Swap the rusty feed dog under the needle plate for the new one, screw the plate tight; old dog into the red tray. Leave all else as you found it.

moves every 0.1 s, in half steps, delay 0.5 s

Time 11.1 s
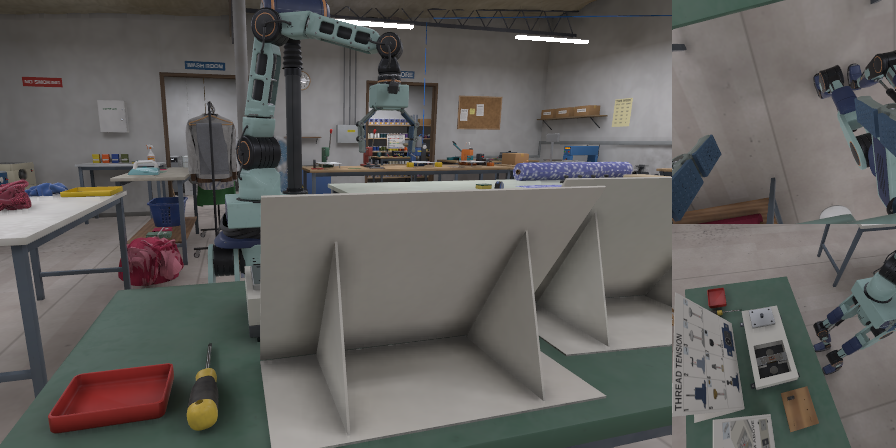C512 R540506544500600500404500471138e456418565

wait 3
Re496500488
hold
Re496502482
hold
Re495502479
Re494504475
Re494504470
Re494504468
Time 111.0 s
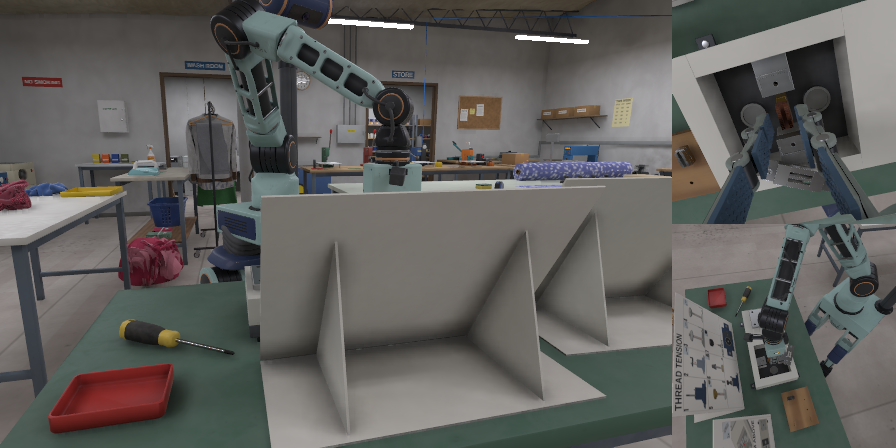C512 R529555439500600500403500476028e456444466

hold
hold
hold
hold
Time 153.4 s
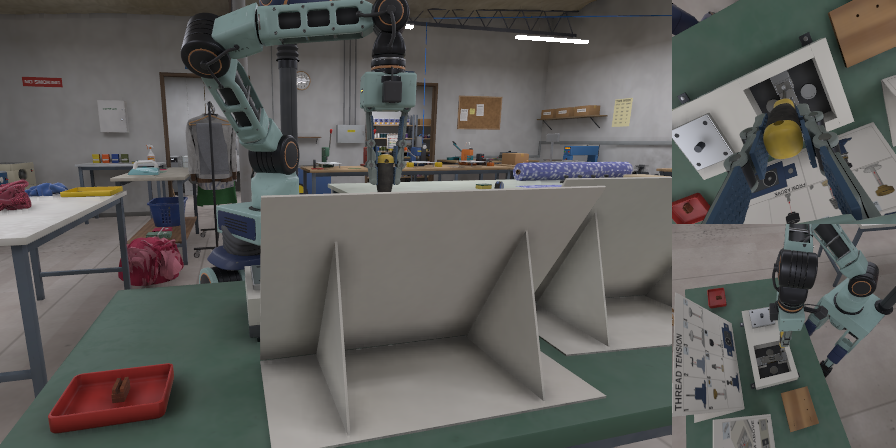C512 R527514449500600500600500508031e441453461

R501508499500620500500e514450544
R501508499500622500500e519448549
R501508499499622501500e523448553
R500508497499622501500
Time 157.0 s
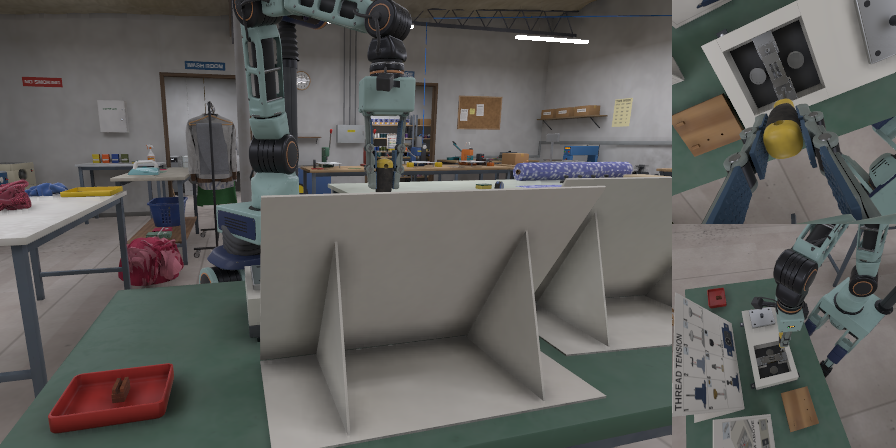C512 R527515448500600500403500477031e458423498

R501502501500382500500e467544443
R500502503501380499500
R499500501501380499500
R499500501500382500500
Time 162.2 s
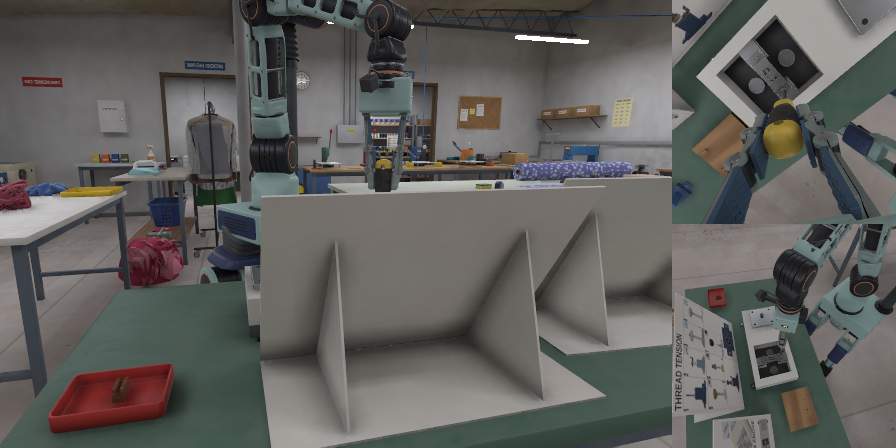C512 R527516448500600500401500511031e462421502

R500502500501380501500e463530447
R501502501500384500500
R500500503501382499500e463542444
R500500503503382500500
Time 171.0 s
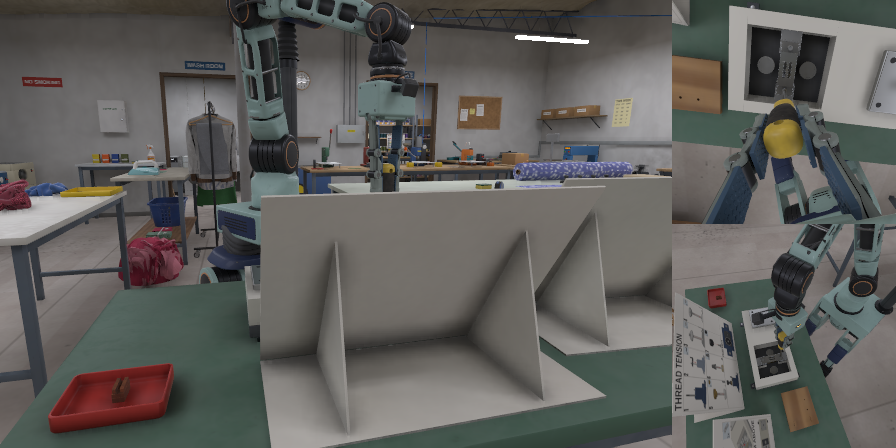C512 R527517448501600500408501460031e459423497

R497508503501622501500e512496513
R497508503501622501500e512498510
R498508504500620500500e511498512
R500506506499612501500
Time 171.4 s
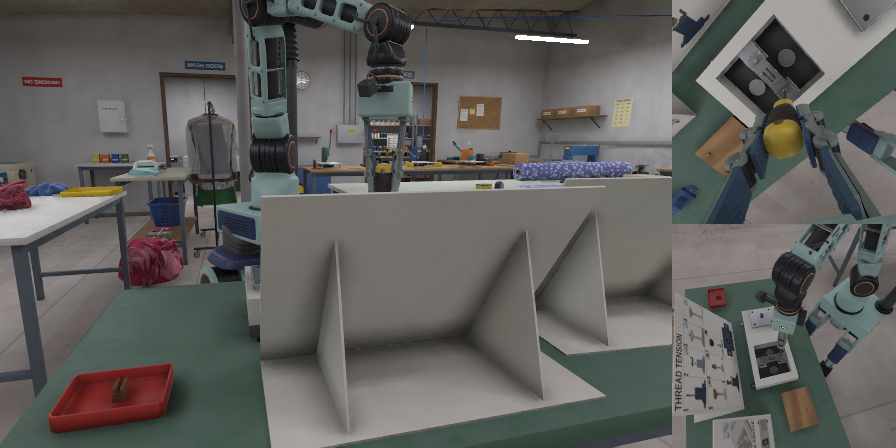C512 R527517447501600500407501536031e462421502

R500498503500570500500
R500490500501518501500
R499488499501456501500
R501494499500406500500
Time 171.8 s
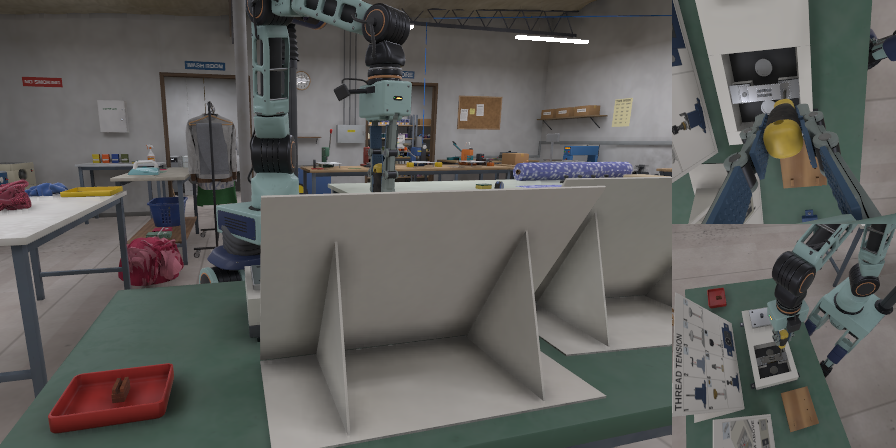C512 R526517448500600500471500596031e465421505

R503500497500386500500
R501500499500382500500e488504484
R501500499501382499500
R500500497501382499500
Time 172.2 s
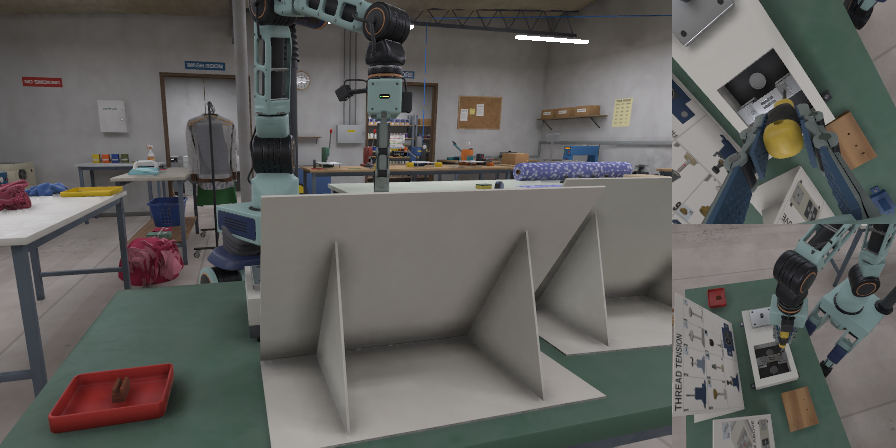C512 R526516448500600500505500600031e467420507

R503500497500382500500
R503500500501380501500e482506476
R504500502501380501500
R503502500500380500500e477510473
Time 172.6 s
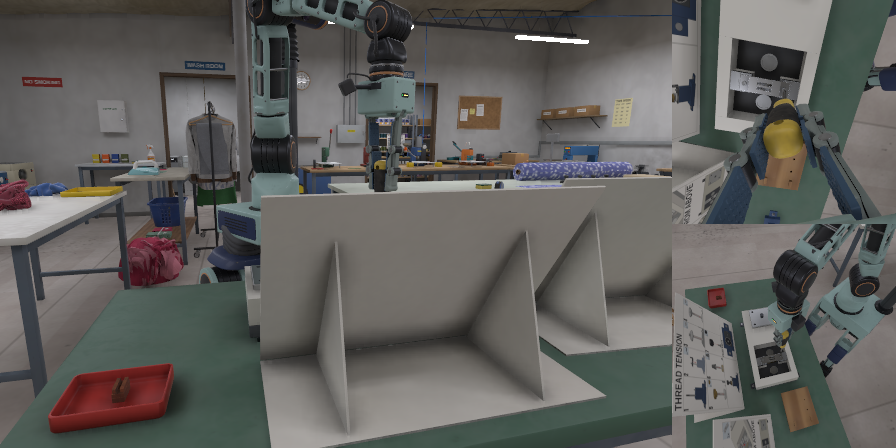C512 R526516448500600500428500570031e465420505

R503502503500380500500
R501500501500380500500e471516467
R501500501503380500500
R500500503503382500500
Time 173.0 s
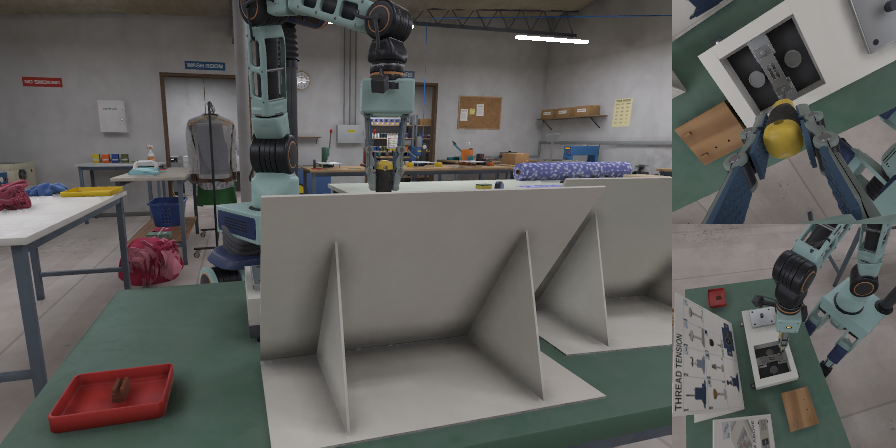C512 R527516448500600500401500489031e462422502

R501502504500380500500e464528451
R500502503500380500500
R499500501500382500500
R500500503503382500500e467544443
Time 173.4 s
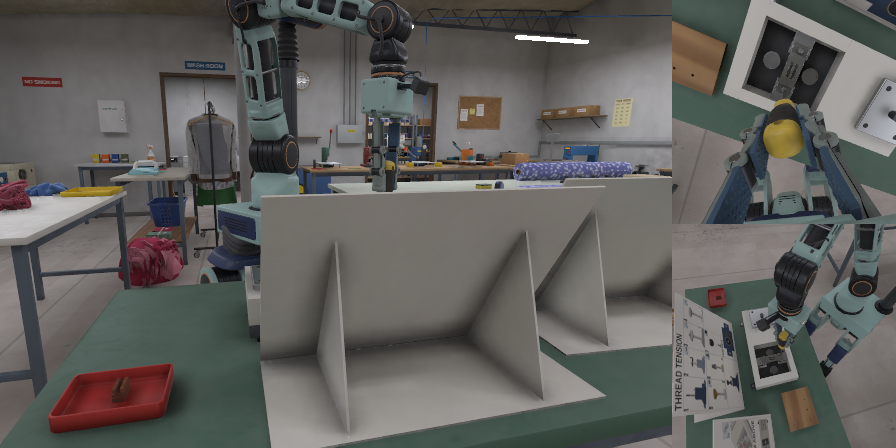C512 R527516448500600500447500415031e457424495

R498500504501384501500
R499502501500382500500
R499502501500382500500e477554444
R497500500500388500500
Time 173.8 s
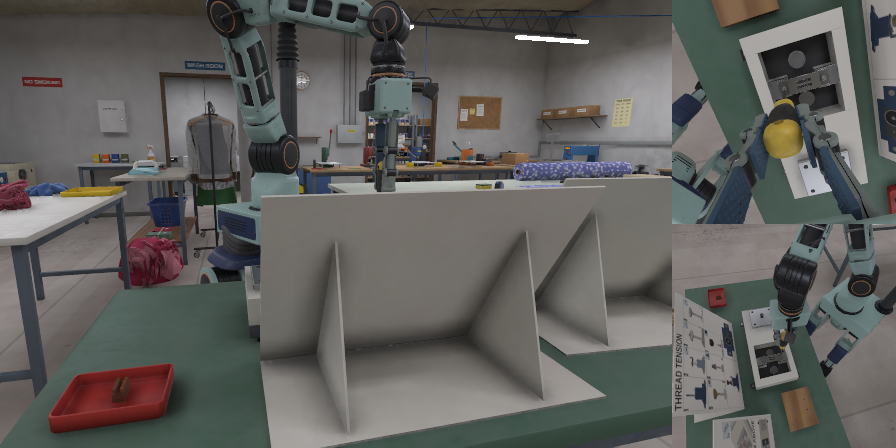C512 R527516448500600500534500406031e449430485

R499500499501430501500
hold
R501500501500496500500
hold
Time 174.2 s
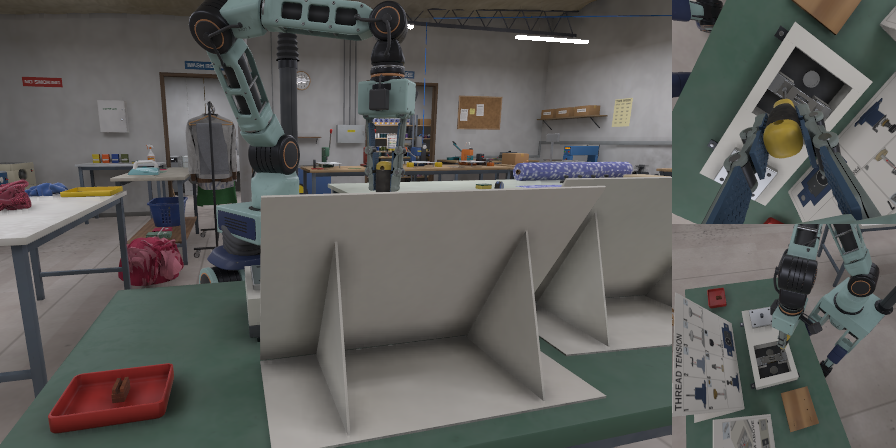C512 R527516449500600500594500466031e443439474

hold
R499508501
R499514501500508500500
R500510500500550500500
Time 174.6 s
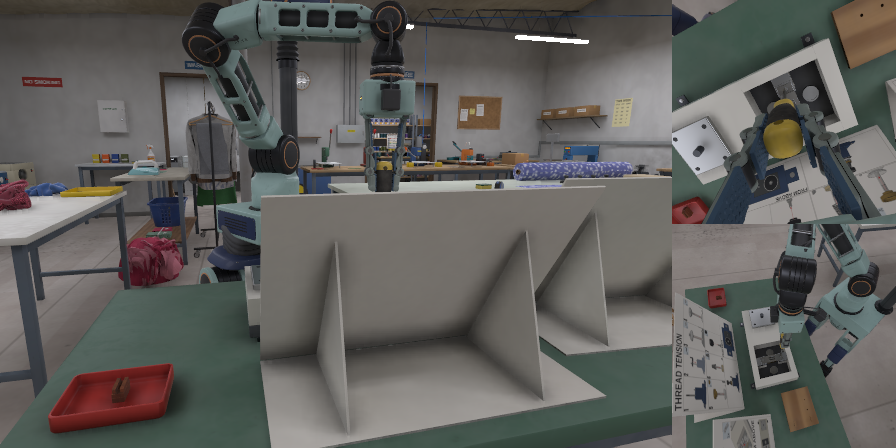C512 R527516449500600500600500508031e441447466

R501510499500594500500
R503508500500616500500e519452546
R501508499500620500500e524452549
R503508497500622500500e530452555
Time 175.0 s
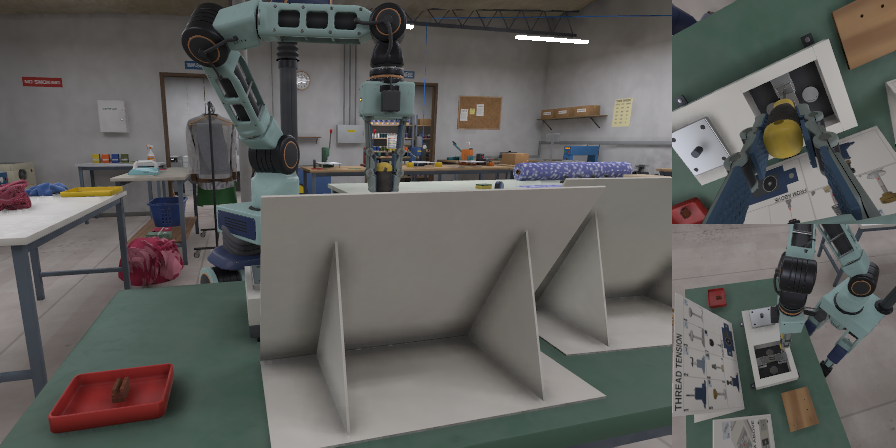C512 R527517449500600500600500508031e440447466

R500508497501622501500e534456556
R500508497500620503500e537460553
R499508499500620503500e538464552
R499508499500622503500e540468551
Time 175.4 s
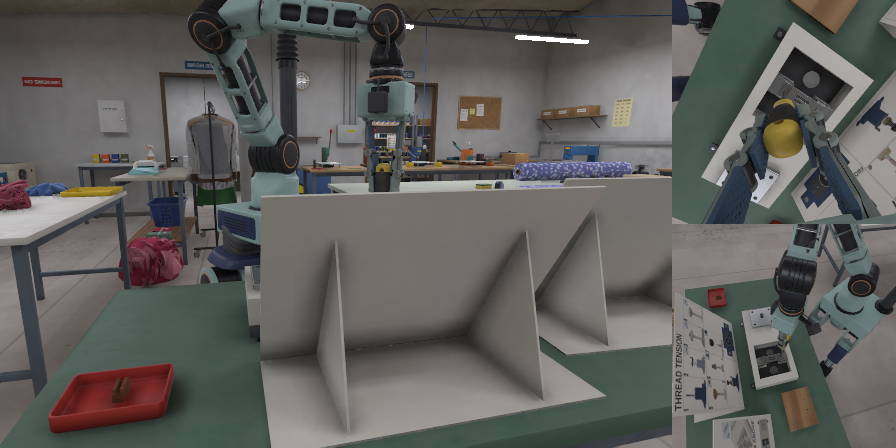C512 R527517449501600500583499444031e443440473

R497508497500620503500e539474543
R496508498500622503500e536480538
R496508498501620501500
R494508500501620501500
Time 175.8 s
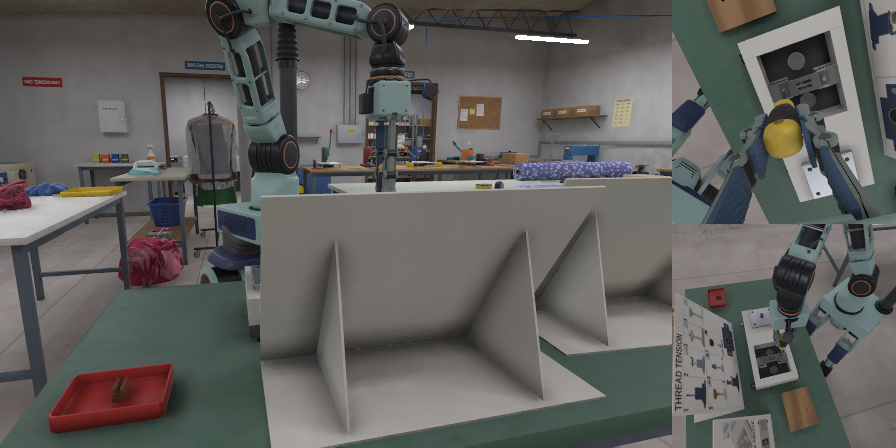C512 R528517448501600500507500400031e449430485

R496508501501620501500
R496508501501622501500e521492519
R497508503501620501500e517496512
R497508503501620501500e515496513
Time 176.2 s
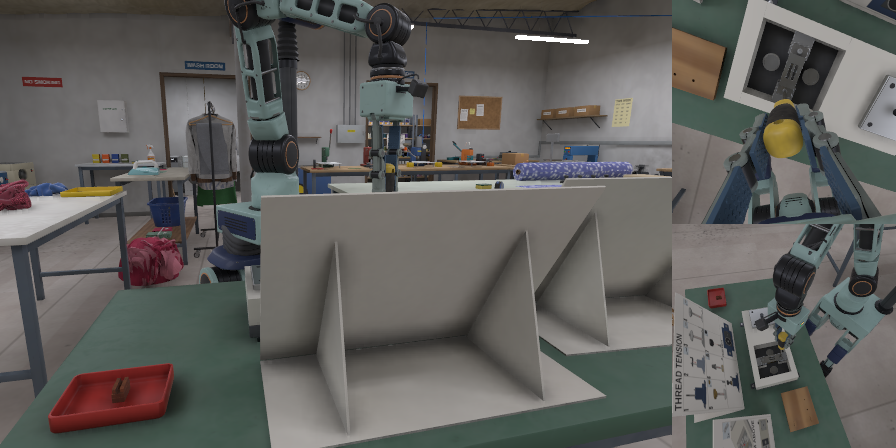C512 R527518448501600500427500432031e456424495

R497508503501620501500e515496513
R496508504501620501500e511496512
R496508504500620500500e510498510
R498508504500622500500
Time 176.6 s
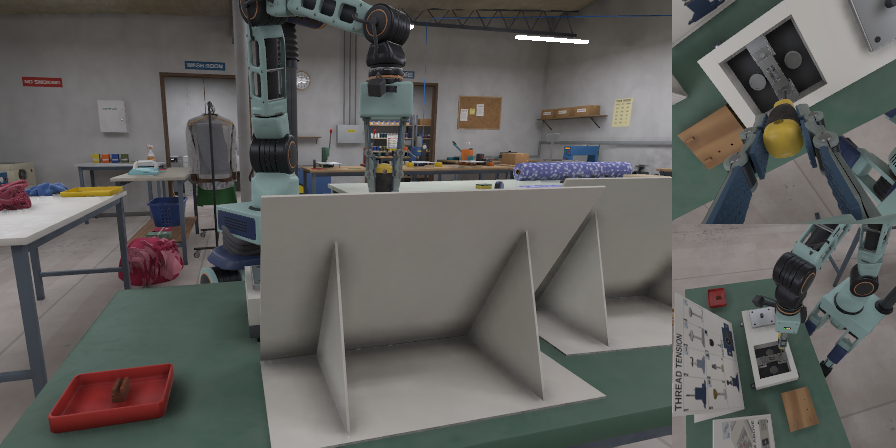C512 R527518447501600500403501526031e463421502

R500506503500612500500
R500498503500572500500
R500490500500520500500
R500488500500456500500
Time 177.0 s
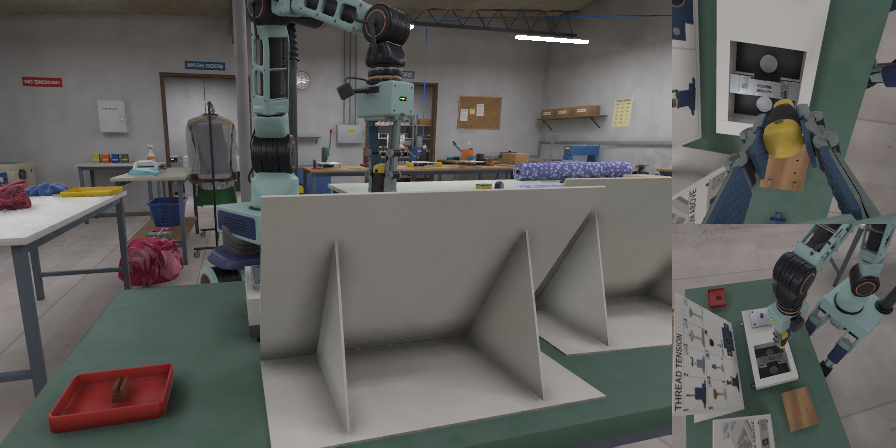C512 R526518448500600500449500586031e465420505

R500494497500406500500
R502498496500384500500
R503500497501380501500e488504481
R503500497501382501500
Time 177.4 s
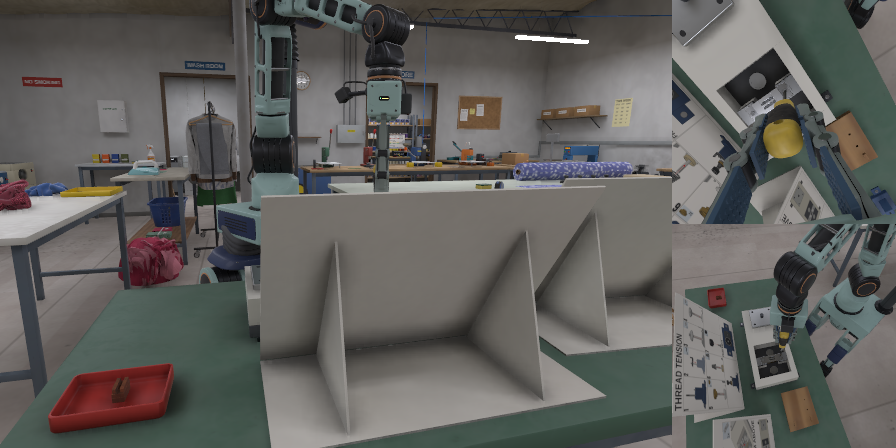C512 R526517448500600500511500599031e467420508

R503502497501382499500
R503500500501380499500e486504483
R503500500500380500500
R503500500500382500500
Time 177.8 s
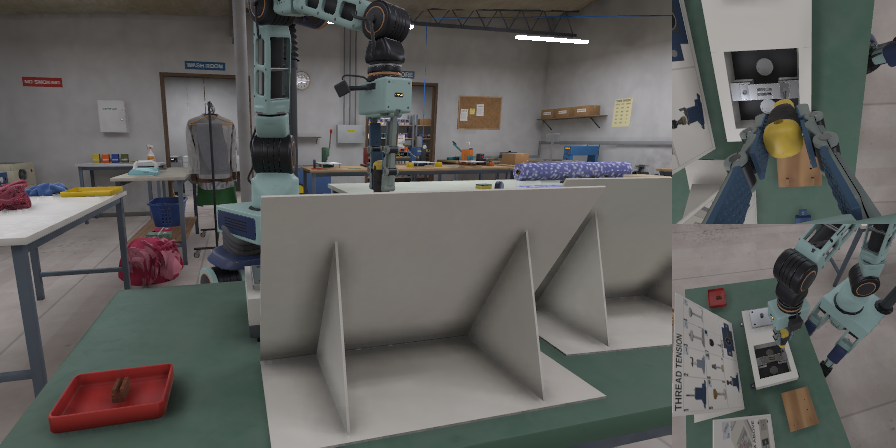C512 R526516448500600500445500584031e466420507

R503502503500380500500e479510475
R503502503501382501500
R501500501501382501500
R503500503500380500500e470516465
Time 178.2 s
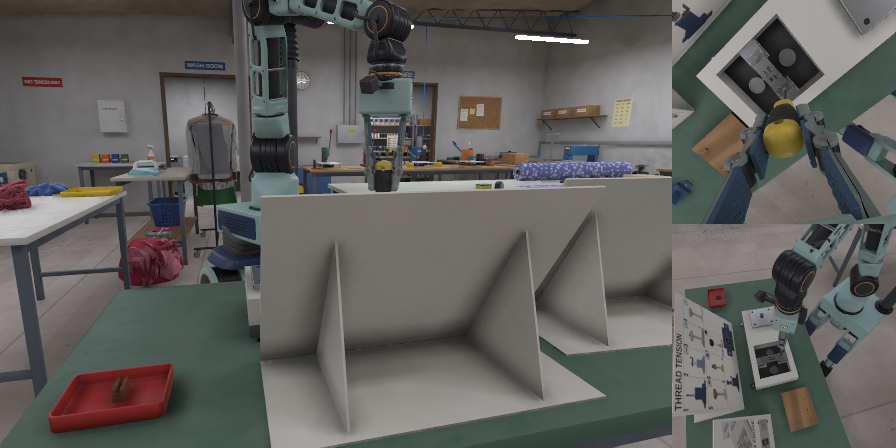C512 R527516448500600500400500500031e463421502

R501500504500380500500
R500500503501380499500
R500502503503382500500e463530450
R497502503500380500500
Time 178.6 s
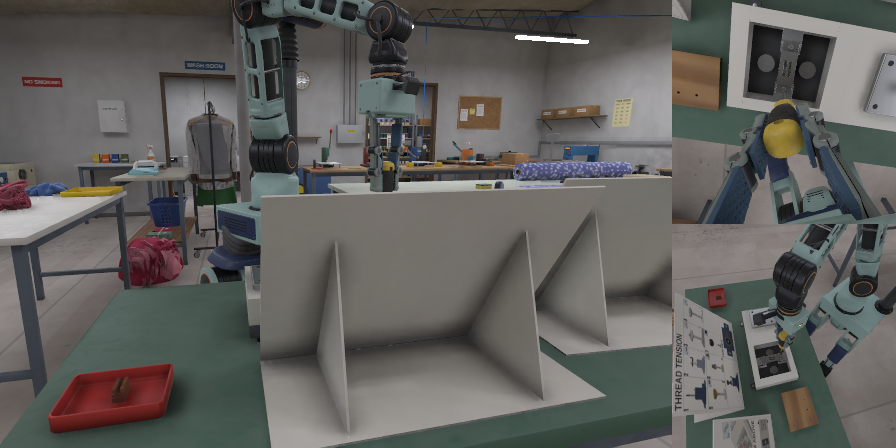C512 R527516448500600500429500430031e459423498

R497500503500382500500e463540444
R500500503500380500500
R499502501501382501500
R499502501501380501500
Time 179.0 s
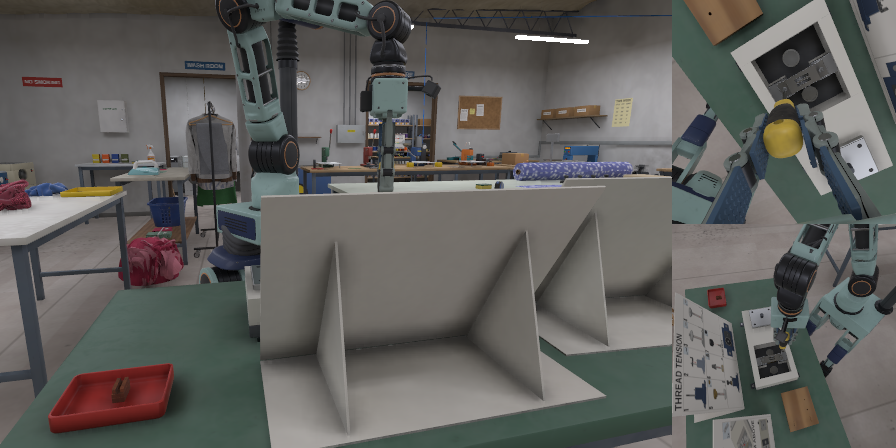C512 R528516449500600500523500403031e450429487

R497500500501388499500e477554447
R497500500501432499500
R500500500500476500500
R501500501
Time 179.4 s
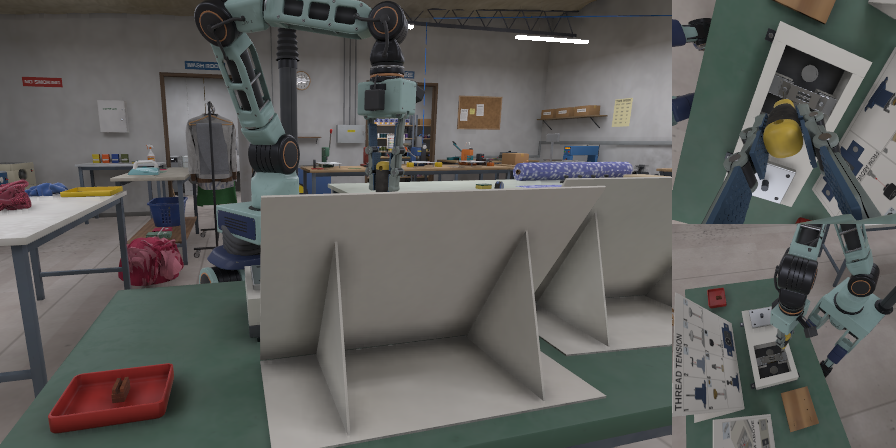C512 R527516449500600500584500446031e445435478

hold
hold
hold
R501506501
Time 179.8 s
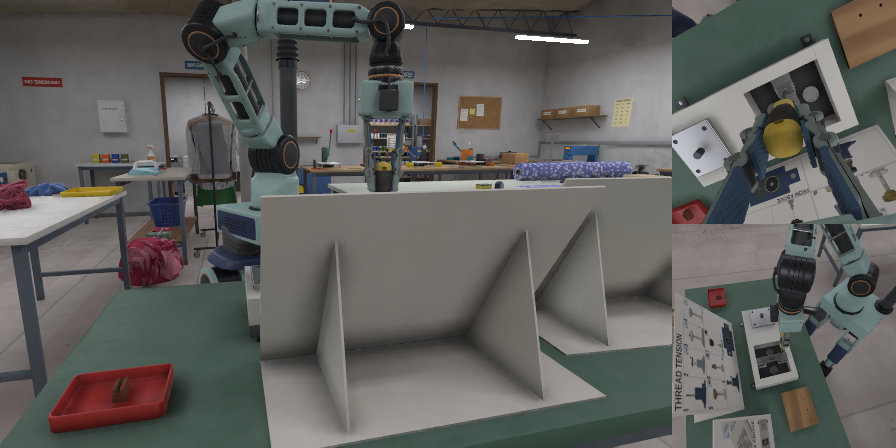C512 R526517449500600501600500508031e440445468

R501512501500506500500
R501510501500544500500
R503510500500586500500
R504508499500606500500
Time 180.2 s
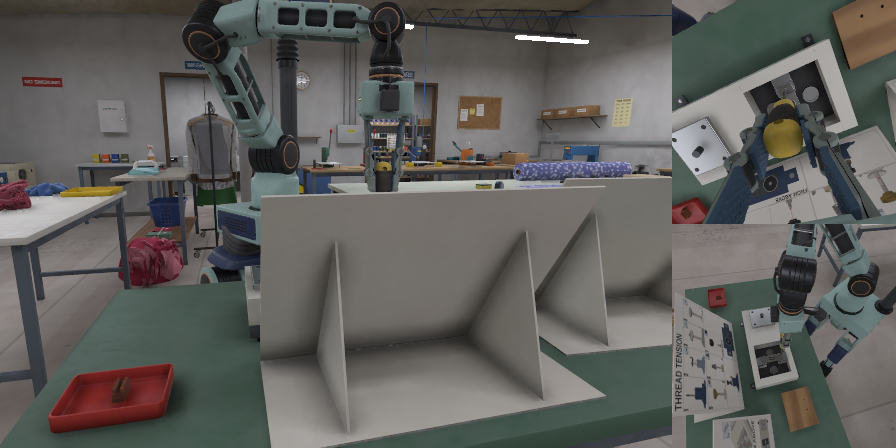C512 R526517449500600500600500508031e441445468

R503508497500606500500e523460544
R503508497500606500500e524462543
R500508497500610500500e529462547
R500508497499610501500e533464549
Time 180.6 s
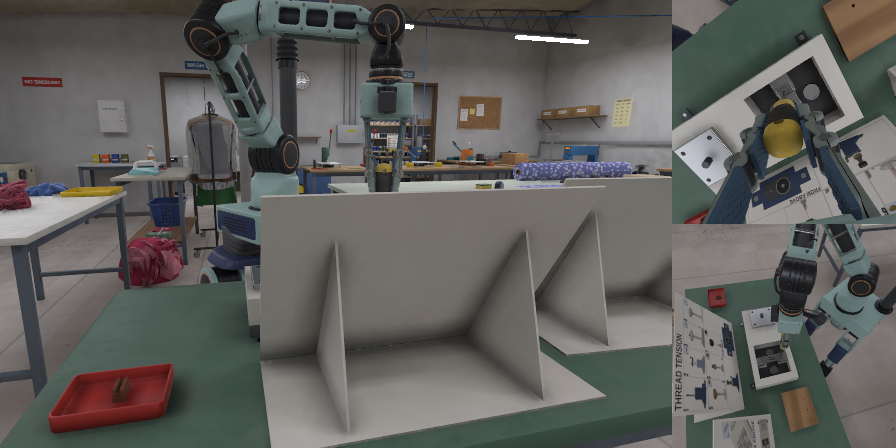C512 R527518449500600500599500486031e441443470

R500506497500608503500
R499506496500608503500
R497506497500610503500
R496506498500608503500e532480536
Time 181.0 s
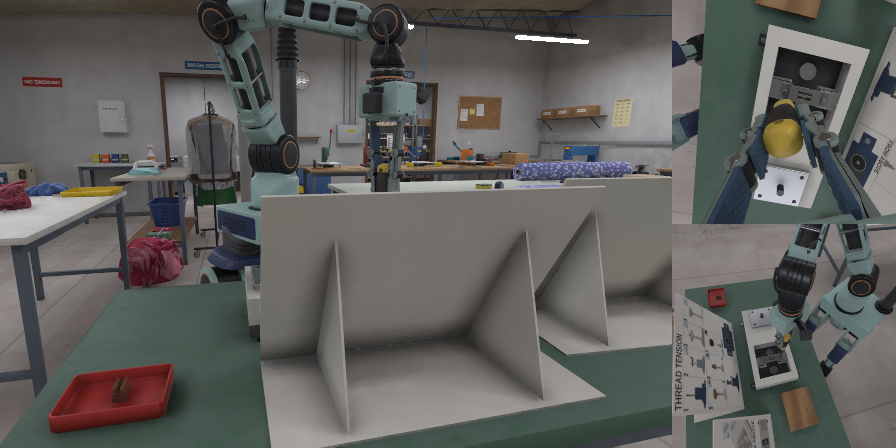C512 R528518449501600500551500414031e447432482

R496506498500610503500
R496506498501608501500
R494506500501608501500e521492522
R494506500501608501500
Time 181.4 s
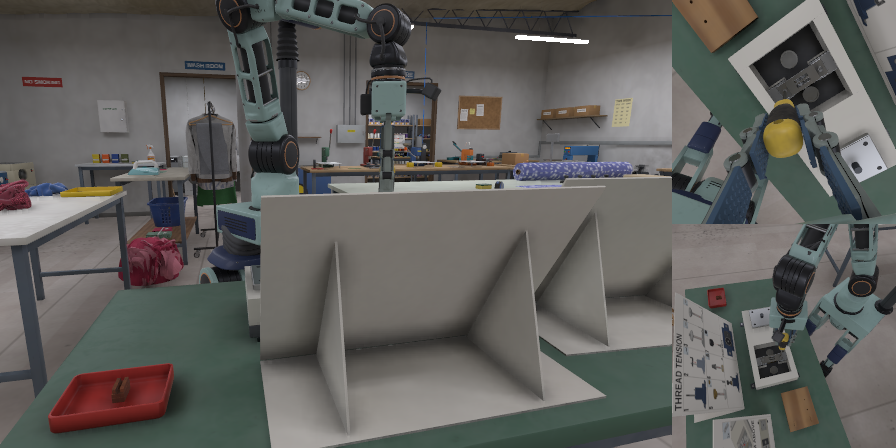C512 R528518448501600500483500401031e453427490

R496506501501602501500
R497506503501566501500
R499506501501528501500
hold
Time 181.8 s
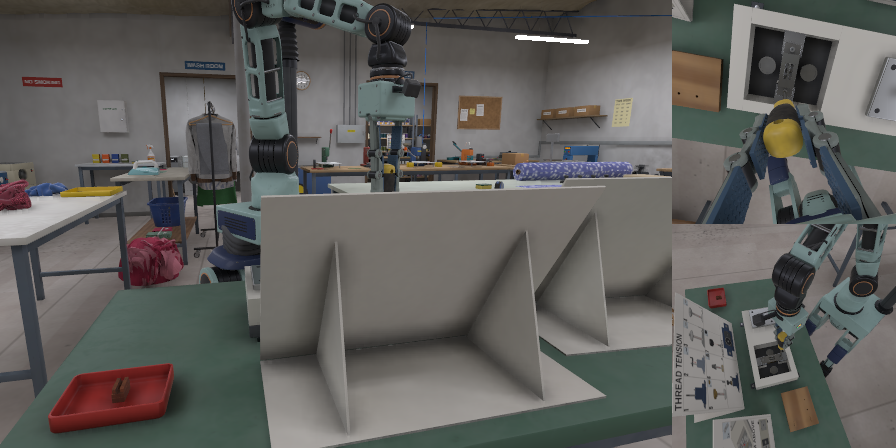C512 R527518447501600500417501444031e459423498

hold
R497506503501546501500
R494506503501588501500
R496506504501606501500e508496509
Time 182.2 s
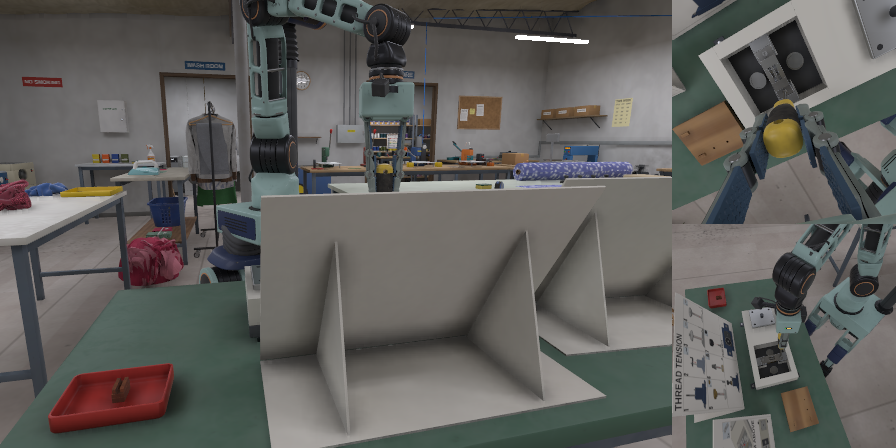C512 R527518447501600499400501498031e463421502

R496506504501608501500
R496506504503610500500
R496506504501604499500
R497506503500568500500
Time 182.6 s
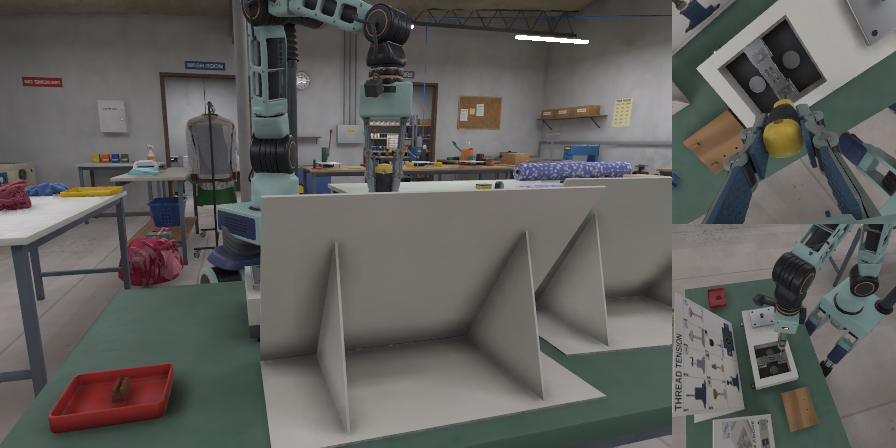C512 R527518447501600499404501528031e464421504

R499506501
R499506501501512501500
hold
hold
